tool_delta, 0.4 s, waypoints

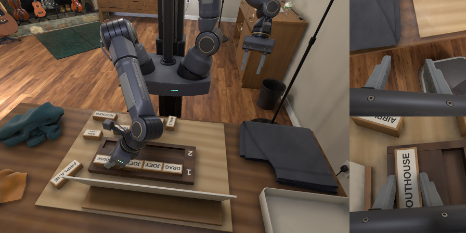R -208 573 399, -63 78 7, 12 0 99, 35. L 313 399 714, -19 86 -48, -93 0 37, 50. Base. Camera 629, 1 68 73, 100 -2 0

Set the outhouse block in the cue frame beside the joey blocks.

R497500503500500500515 L500500500 B500500500
